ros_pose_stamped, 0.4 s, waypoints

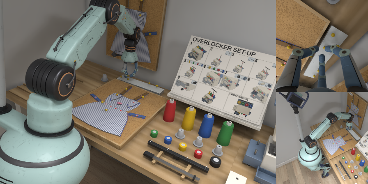R 604 83 43, -2 0 -100, 100 -3 -2, 20, tips 0 -18 146, 16 9 147, -16 9 146. Base. Camera -525 -574 668, 78 40 -49, 50 -86 9
pose: {position: {x: 0.6037, y: 0.0831, z: 0.0433}, orientation: {x: -0.718, y: -0.696, z: 0.006, w: 0.008}}
gripper: {position: 0.0204}
thumb: {thumb_x: 0.0000, thumb_y: -0.0183, thumb_z: 0.1464}
index: {index_x: 0.0155, index_y: 0.0088, index_z: 0.1466}
middle: {middle_x: -0.0159, middle_y: 0.0092, middle_z: 0.1462}
base: {forward: 0.0000, left: 0.0000, turn_left: 0.000}

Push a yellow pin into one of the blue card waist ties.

pose: {position: {x: 0.6115, y: 0.0851, z: 0.0424}, orientation: {x: -0.717, y: -0.697, z: 0.002, w: 0.005}}
thumb: {thumb_x: 0.0000, thumb_y: -0.0178, thumb_z: 0.1461}
index: {index_x: 0.0157, index_y: 0.0088, index_z: 0.1465}
middle: {middle_x: -0.0156, middle_y: 0.0092, middle_z: 0.1461}
